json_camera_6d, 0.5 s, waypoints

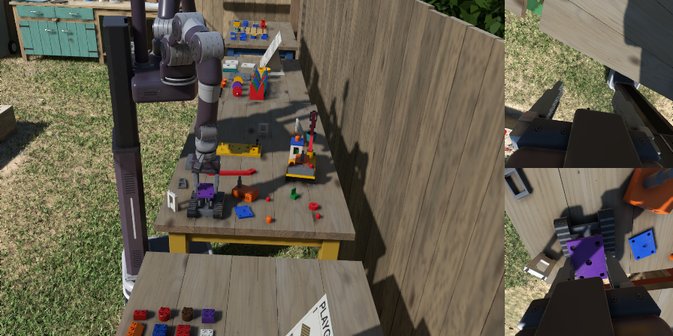R -162 73 1575, -4 88 46, 100 4 1, 57. L -314 -541 2331, -4 89 46, 26 45 -85, 94. Base. Camera 1677, 4 -89 -46
{"right": {"position": [-0.162, 0.073, 1.575], "rotation": [0.012, -0.464, 0.886, 0.999, 0.045, 0.010], "gripper": 0.057}, "left": {"position": [-0.314, -0.541, 2.331], "rotation": [0.964, -0.087, 0.250, 0.262, 0.453, -0.852], "gripper": 0.094}, "base": [0.000, 0.000, 0.000]}

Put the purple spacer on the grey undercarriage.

{"right": {"position": [-0.162, 0.080, 1.579], "rotation": [0.012, -0.463, 0.886, 0.999, 0.043, 0.010], "gripper": 0.047}, "left": {"position": [-0.314, -0.541, 2.331], "rotation": [0.964, -0.086, 0.250, 0.261, 0.453, -0.852], "gripper": 0.094}, "base": [0.000, 0.000, 0.000]}
